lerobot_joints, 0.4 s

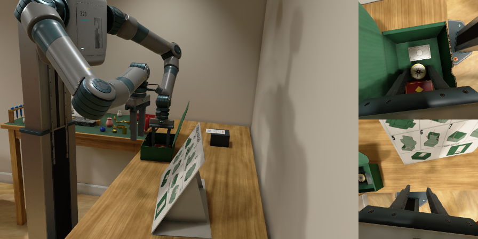R joints 53 23 -86 127 56 -101 99, 371 -39 212, 0 0 -100, 0 -100 0, 56. L joints 54 61 -121 113 32 -33 8, 324 319 20, 7 -23 -97, -96 -27 0, 63. Torso joints 916. Base. Camera 919 -1108 610, -32 91 -26, 94 34 6
{"right_j1.pos": 52.9, "right_j2.pos": 22.7, "right_j3.pos": -86.4, "right_j4.pos": 126.7, "right_j5.pos": 55.5, "right_j6.pos": -100.8, "right_j7.pos": 99.4, "right_grip.pos": 43, "left_j1.pos": 53.5, "left_j2.pos": 61.1, "left_j3.pos": -120.8, "left_j4.pos": 113.0, "left_j5.pos": 32.4, "left_j6.pos": -33.4, "left_j7.pos": 8.3, "left_grip.pos": 49, "t1.pos": 915.7, "forward.pos": 0.0, "left.pos": 0.0, "turn_left.pos": 0.0}

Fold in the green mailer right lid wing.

{"right_j1.pos": 52.9, "right_j2.pos": 22.7, "right_j3.pos": -86.4, "right_j4.pos": 126.8, "right_j5.pos": 55.5, "right_j6.pos": -100.8, "right_j7.pos": 99.4, "right_grip.pos": 43, "left_j1.pos": 59.0, "left_j2.pos": 66.8, "left_j3.pos": -121.1, "left_j4.pos": 123.4, "left_j5.pos": 35.6, "left_j6.pos": -39.5, "left_j7.pos": 6.0, "left_grip.pos": 49, "t1.pos": 915.7, "forward.pos": 0.1, "left.pos": -0.1, "turn_left.pos": 0.0}
